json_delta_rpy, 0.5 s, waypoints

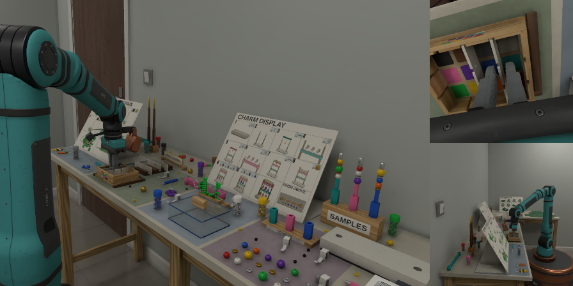R 478 337 832, 0 0 -100, 9 100 0, 14. Base. Camera -167 -714 1233, 74 63 -23, 65 -76 5

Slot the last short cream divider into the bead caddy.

{"arm": {"position": {"x": 9.6, "y": -2.6, "z": 44.9}, "rotation": {"roll": -0.1, "pitch": 0.1, "yaw": -5.1}}}
